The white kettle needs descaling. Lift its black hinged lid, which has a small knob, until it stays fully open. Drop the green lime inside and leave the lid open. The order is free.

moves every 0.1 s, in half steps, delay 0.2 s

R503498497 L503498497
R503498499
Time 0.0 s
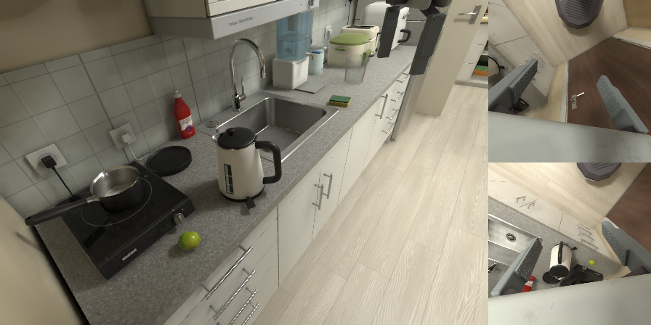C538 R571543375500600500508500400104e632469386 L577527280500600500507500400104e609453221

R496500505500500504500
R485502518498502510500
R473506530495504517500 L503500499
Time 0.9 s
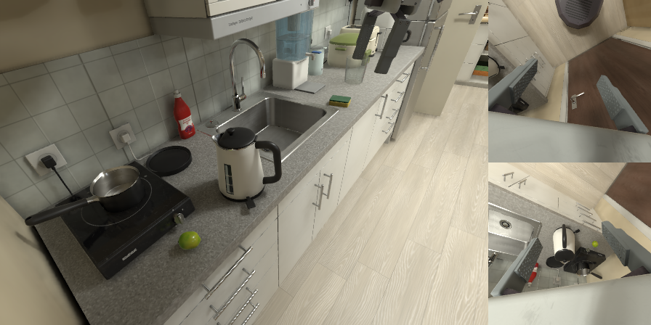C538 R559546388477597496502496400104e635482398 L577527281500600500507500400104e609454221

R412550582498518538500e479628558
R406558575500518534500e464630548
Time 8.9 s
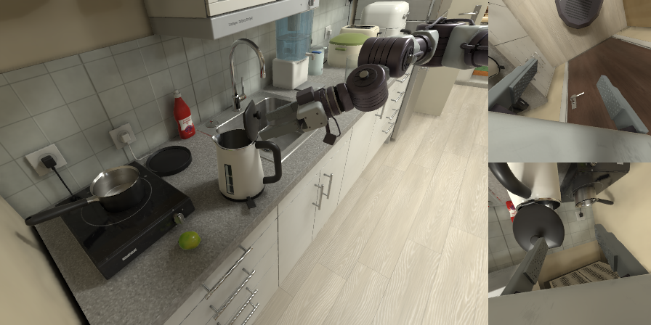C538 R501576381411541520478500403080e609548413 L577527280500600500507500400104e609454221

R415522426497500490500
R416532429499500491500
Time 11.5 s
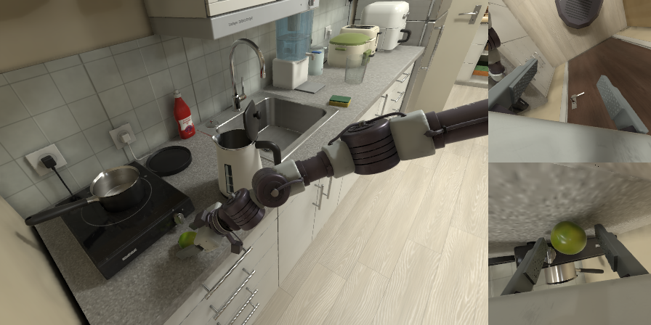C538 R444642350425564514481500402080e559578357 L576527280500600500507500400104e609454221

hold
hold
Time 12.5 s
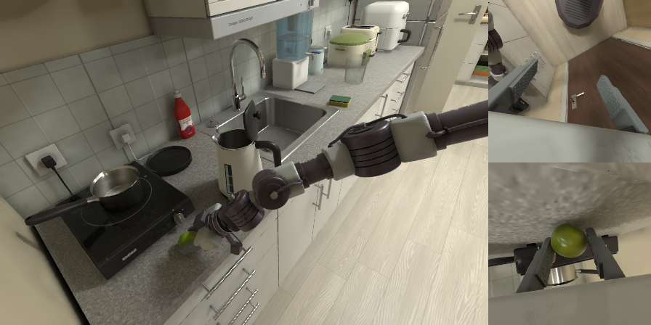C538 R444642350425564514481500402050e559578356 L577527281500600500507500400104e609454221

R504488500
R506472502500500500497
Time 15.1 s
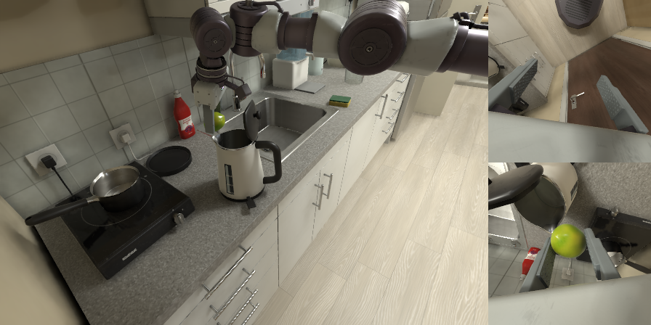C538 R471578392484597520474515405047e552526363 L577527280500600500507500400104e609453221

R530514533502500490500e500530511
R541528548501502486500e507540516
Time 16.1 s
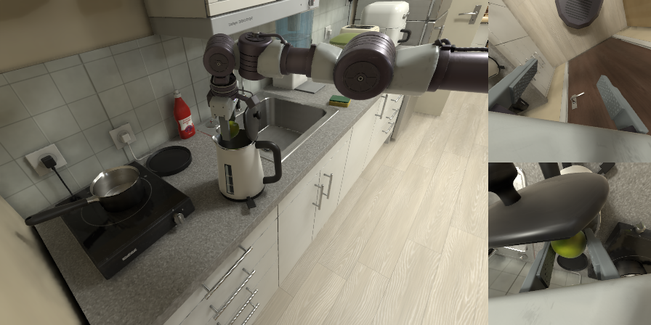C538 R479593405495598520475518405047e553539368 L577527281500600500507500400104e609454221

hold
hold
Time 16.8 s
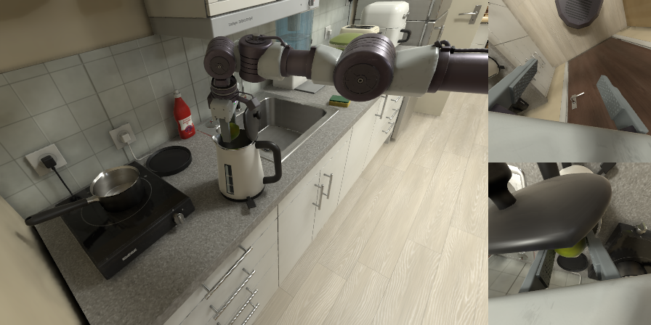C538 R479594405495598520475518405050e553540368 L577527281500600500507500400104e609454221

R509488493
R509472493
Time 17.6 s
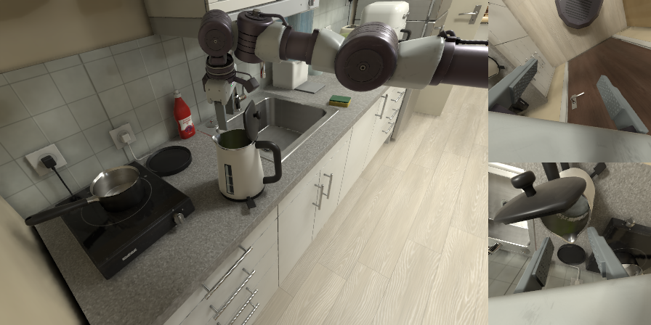C538 R479578400494598520475518405057e552535367 L577527281500600500507500400104e609454221

R489440418
R492456432500500500500
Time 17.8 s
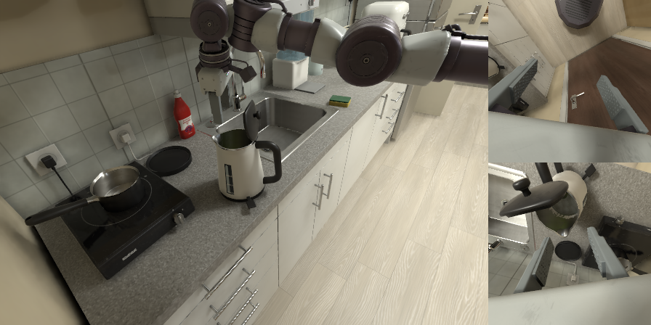C538 R477570393494598520475518405057e551531363 L577527280500600500507500400104e609454221

R496468449
R504484474
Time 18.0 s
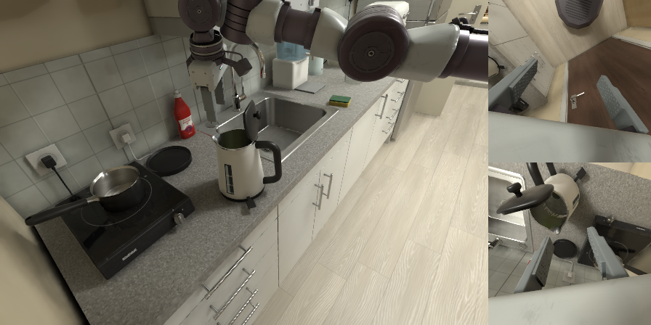C538 R475565385494598520475518405057e550527359 L577527280500600500507500400104e609454221

R507492488
hold
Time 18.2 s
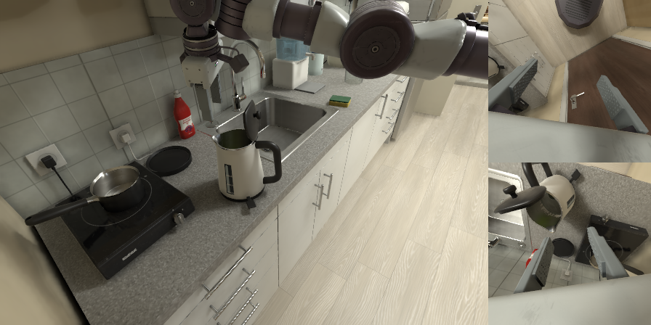C538 R474562381494598520475518405057e549525356 L577527280500600500507500400104e609454221

R508500497
hold
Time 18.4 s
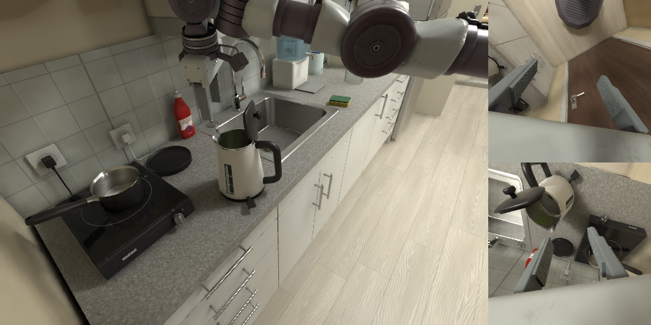C538 R474562381494598520475518405057e549524355 L577527281500600500507500400104e609454221

hold
hold
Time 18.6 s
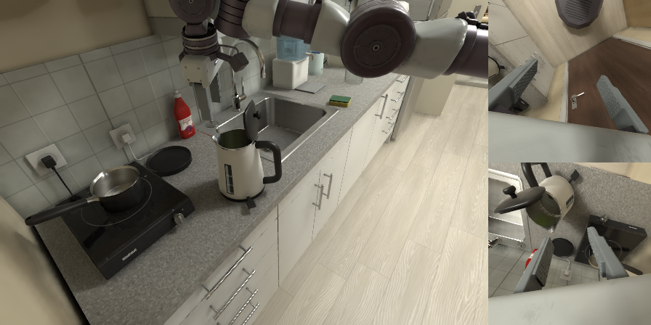C538 R474562381494598520475518405057e549524355 L577527281500600500507500400104e609454221

hold
hold
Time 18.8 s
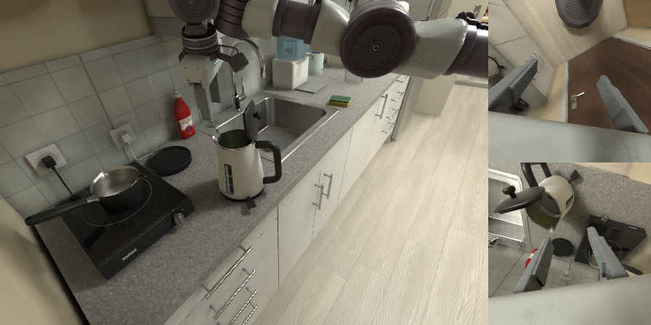C538 R474562381494598520475518405057e549524355 L577527280500600500507500400104e609454221

hold
hold
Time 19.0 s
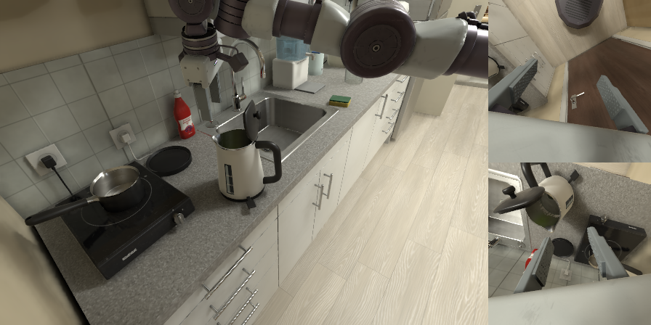C538 R474562381494598520475518405057e549524355 L577527280500600500507500400104e609454221

hold
hold
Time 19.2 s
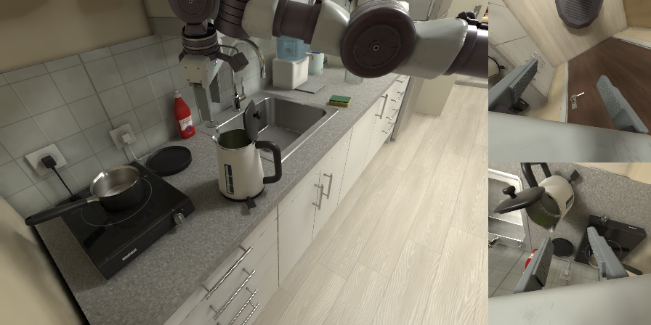C538 R474562381494598520475518405057e549524355 L577527281500600500507500400104e609454221

hold
hold
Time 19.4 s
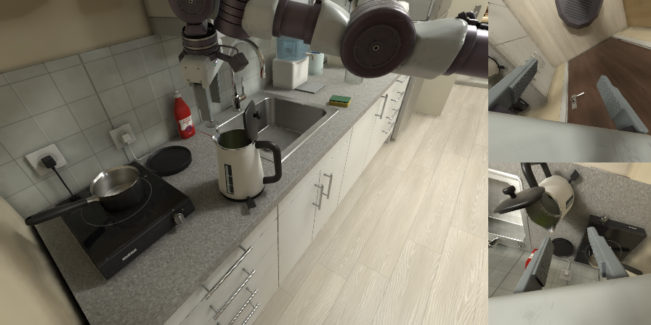C538 R474562381494598520475518405057e549524355 L577527281500600500507500400104e609454221

hold
hold
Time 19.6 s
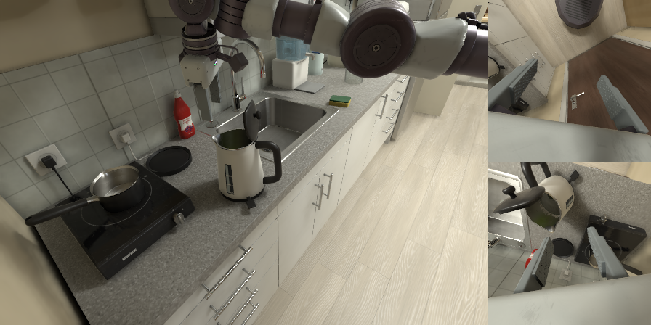C538 R474562381494598520475518405057e549524355 L577527280500600500507500400104e609454221

hold
hold
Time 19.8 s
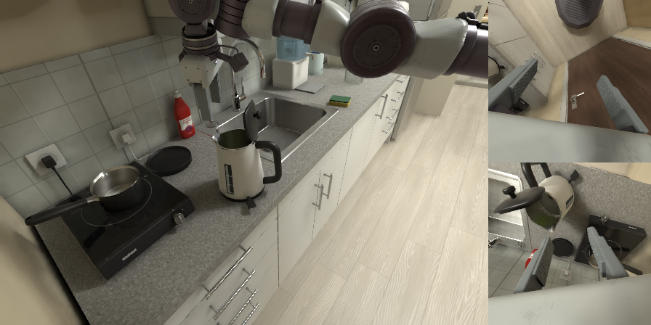C538 R474562381494598520475518405057e549524355 L577527281500600500507500400104e609454221

done
